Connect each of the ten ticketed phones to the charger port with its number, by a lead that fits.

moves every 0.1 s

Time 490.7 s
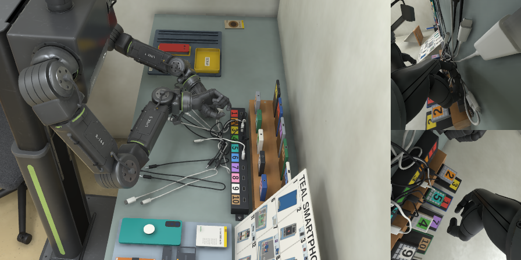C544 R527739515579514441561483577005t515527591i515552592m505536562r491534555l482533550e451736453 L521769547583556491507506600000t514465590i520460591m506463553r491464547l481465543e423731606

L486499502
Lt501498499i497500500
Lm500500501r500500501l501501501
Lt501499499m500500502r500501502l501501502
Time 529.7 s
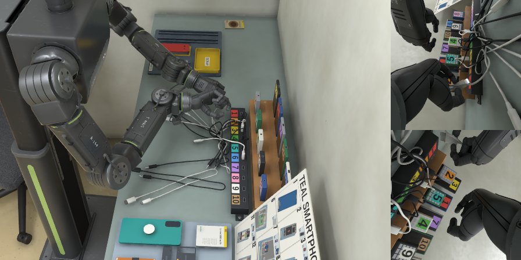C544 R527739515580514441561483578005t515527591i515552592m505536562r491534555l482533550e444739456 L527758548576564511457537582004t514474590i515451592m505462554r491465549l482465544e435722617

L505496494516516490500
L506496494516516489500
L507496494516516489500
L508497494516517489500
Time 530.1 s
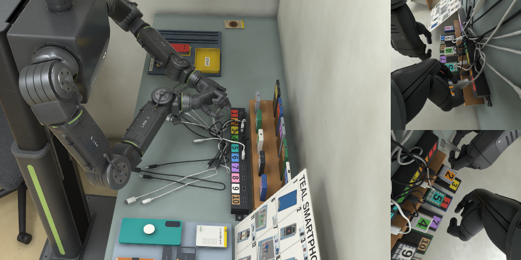C544 R527739515580514441561483578005t515527591i515552592m505536562r491534555l482533550e444739456 L529757546584553507476525594004t514474590i515451592m505462554r491465549l482465544e441718620

L511498494516517489500
L514498494516516489500
L520499494515515490500
L524500494513513492500
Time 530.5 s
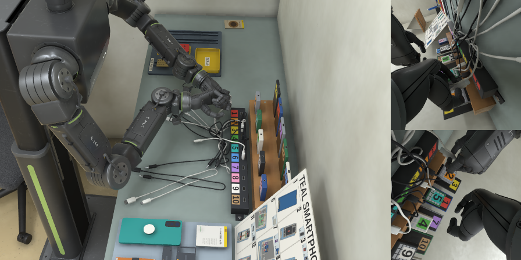C544 R527739515580514441561483578005t515527591i515552592m505536562r491534555l482533550e444739456 L533756544590543501494511599004t514474590i515451592m505462555r491465549l482465544e448714621

L526501495509509494500i501505498m500501501
L525502496505505497500t501494498i501506497m500501500
L517501498m500500499r500500499
Lt500496499i500504498
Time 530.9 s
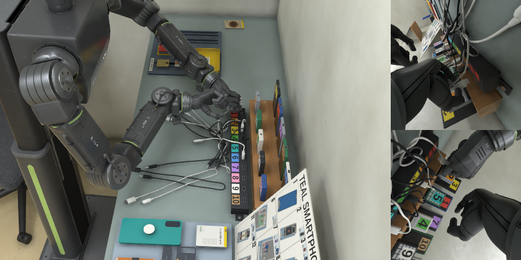C544 R527739515580514441561483578005t515527591i515552592m505536562r491534555l482533550e444739456 L542757543593537496504501600004t515474591i516451592m505463555r491465549l482465544e456713619

Lm501500500
Lm500500501r500500501
hold
hold
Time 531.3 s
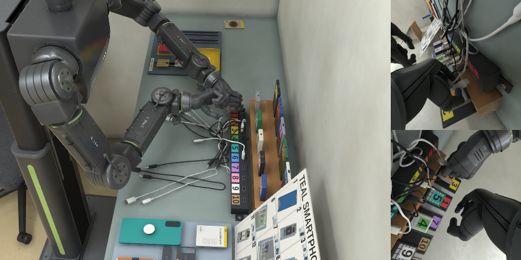C544 R527739515580514441561483578005t515527591i515552592m505536562r491534555l482533550e444739456 L543757543593537496505501600004t514474591i515451592m506463555r492465548l482465544e457713619

hold
hold
hold
hold
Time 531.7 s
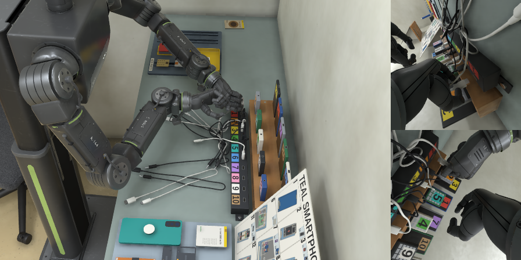C544 R527739515580514441561483578005t515527591i515552592m505536562r491534555l482533550e444739456 L543757543593537496505501600004t514474591i515451592m505462555r492465549l482465544e457713619

Le504497501
Le508492502
Le513487503
Le516483504
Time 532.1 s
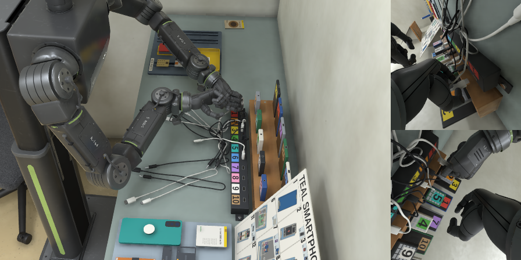C544 R527739515580514441561483578005t515527591i515552592m505536562r491534555l482533550e444739456 L543757543593537496505500600004t514474591i515451592m505462555r492465549l482465544e458711619

Le519480503
L499499499e522477503
Le524475501
Le526473500
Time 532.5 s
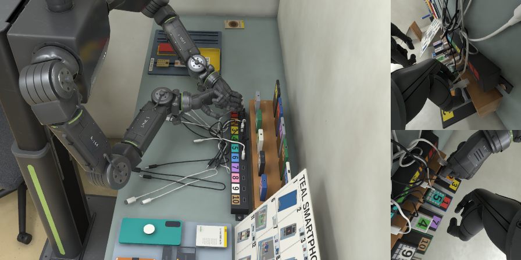C544 R527739515580514441561483578005t515527591i515552592m505536562r491534555l482533550e444739456 L543757542593537496504500600004t514474591i515451592m505462555r492465549l482465544e465704620

Lt501495498i501505498e527471498
Lt501494497i501506497e522476497
Lt501495498i501505498m500500499r500500499
Lt500494498i501506497
